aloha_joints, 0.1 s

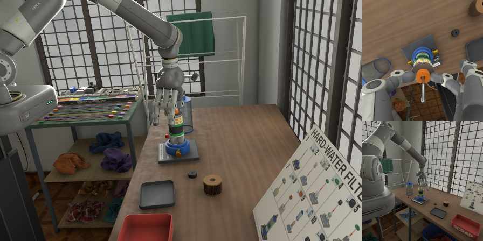R joints -61 48 -50 99 26 64 78, 574 238 1016, 0 0 -100, -21 -98 0, 32, tips 0 -29 158, 30 96 176, 0 27 160, -30 95 175. Torso joints 871. Base. Camera 844 -839 1437, -21 90 -38, 98 19 -8
[-1.061, 0.837, -0.868, 1.727, 0.462, 1.113, 1.366, 0.21, 0.000, -0.029, 0.158, 0.030, 0.096, 0.176, 0.000, 0.027, 0.160, -0.030, 0.095, 0.175, 0.871, 0.000, 0.000, 0.000]

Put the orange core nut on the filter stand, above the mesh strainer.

[-0.973, 0.779, -0.739, 1.721, 0.362, 1.060, 0.977, 0.21, 0.000, -0.030, 0.158, 0.030, 0.112, 0.167, 0.000, 0.027, 0.160, -0.030, 0.109, 0.168, 0.871, 0.000, 0.000, 0.000]
